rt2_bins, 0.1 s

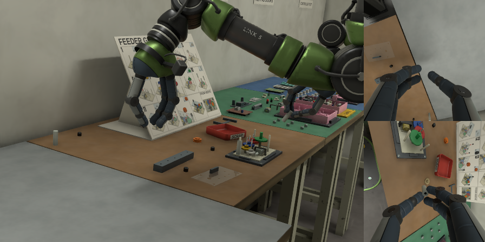R 313 -169 101, 56 12 -82, 82 -2 57, 0, tips 0 -9 146, 12 12 148, -12 5 145. L 430 381 149, 0 0 -100, 40 92 0, 13, tips 0 16 145, 12 -14 147, -12 -14 146. Base. Camera -87 1169 391, 48 -84 -25, -86 -51 9

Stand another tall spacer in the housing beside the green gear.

0 128 133 128 138 138 108 255 128 128 128 128 128 128 128 128 128 128 128 128 128 128 128 230 128 128 128 128 128 128 128 128 128 128 128 128
